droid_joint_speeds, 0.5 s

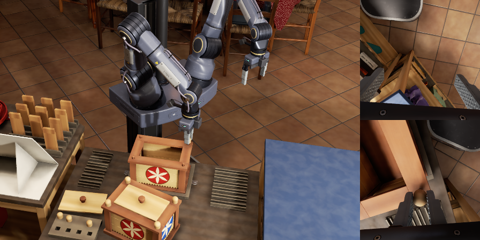R joints -1 24 7 117 -32 46 5, 393 -184 181, 0 0 -100, -45 89 0, 20. L joints -6 1 -1 120 -22 63 16, 332 240 282, 0 0 -100, 0 100 0, 110. Torso joints 477. Base. Camera 1396 -1118 1350, -59 52 -62, 63 77 4

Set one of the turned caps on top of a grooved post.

[0.00, 0.05, -0.02, 0.02, -0.04, -0.07, 0.03, 1.00, 0.00, 0.00, 0.00, 0.00, 0.00, 0.00, 0.00, 0.00, 0.000, 0.000, 0.000, 0.000]
